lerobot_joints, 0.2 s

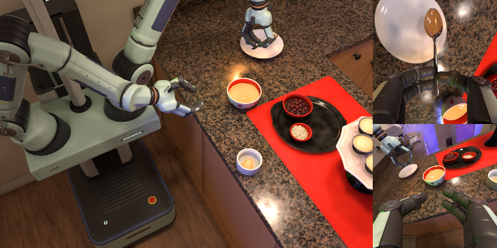R joints -64 40 -1 124 123 28 -48, 242 379 1074, -4 84 -55, 92 -19 -35, 34, tips 0 -29 176, 15 27 178, -15 28 178. L joints 107 10 15 96 -7 63 86, 75 774 1016, 17 2 -99, 91 37 17, 2, tips 0 14 160, 15 -9 161, -15 -11 159. Torso joints 530. Camera 978 26 2047, -54 23 -81, 45 89 -4
{"right_j1.pos": -63.5, "right_j2.pos": 39.8, "right_j3.pos": -0.7, "right_j4.pos": 123.5, "right_j5.pos": 122.6, "right_j6.pos": 28.1, "right_j7.pos": -48.4, "right_grip.pos": 22, "right_thumb_x.pos": 0.0, "right_thumb_y.pos": -28.8, "right_thumb_z.pos": 176.1, "right_index_x.pos": 15.2, "right_index_y.pos": 27.1, "right_index_z.pos": 177.7, "right_middle_x.pos": -15.2, "right_middle_y.pos": 27.6, "right_middle_z.pos": 177.5, "left_j1.pos": 106.6, "left_j2.pos": 10.4, "left_j3.pos": 14.6, "left_j4.pos": 95.7, "left_j5.pos": -7.0, "left_j6.pos": 63.3, "left_j7.pos": 86.0, "left_grip.pos": 1, "left_thumb_x.pos": 0.0, "left_thumb_y.pos": 14.4, "left_thumb_z.pos": 159.5, "left_index_x.pos": 15.2, "left_index_y.pos": -8.9, "left_index_z.pos": 161.1, "left_middle_x.pos": -15.2, "left_middle_y.pos": -11.0, "left_middle_z.pos": 159.2, "t1.pos": 530.0}

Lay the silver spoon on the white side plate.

{"right_j1.pos": -63.5, "right_j2.pos": 39.8, "right_j3.pos": -0.7, "right_j4.pos": 123.5, "right_j5.pos": 122.6, "right_j6.pos": 28.1, "right_j7.pos": -48.4, "right_grip.pos": 22, "right_thumb_x.pos": 0.0, "right_thumb_y.pos": -28.8, "right_thumb_z.pos": 176.1, "right_index_x.pos": 15.2, "right_index_y.pos": 27.2, "right_index_z.pos": 177.7, "right_middle_x.pos": -15.2, "right_middle_y.pos": 27.8, "right_middle_z.pos": 177.5, "left_j1.pos": 108.5, "left_j2.pos": 12.1, "left_j3.pos": 13.0, "left_j4.pos": 97.2, "left_j5.pos": -3.2, "left_j6.pos": 55.2, "left_j7.pos": 83.7, "left_grip.pos": 0, "left_thumb_x.pos": 0.0, "left_thumb_y.pos": 11.3, "left_thumb_z.pos": 157.9, "left_index_x.pos": 15.2, "left_index_y.pos": -7.7, "left_index_z.pos": 160.9, "left_middle_x.pos": -15.2, "left_middle_y.pos": -8.1, "left_middle_z.pos": 157.1, "t1.pos": 530.0}
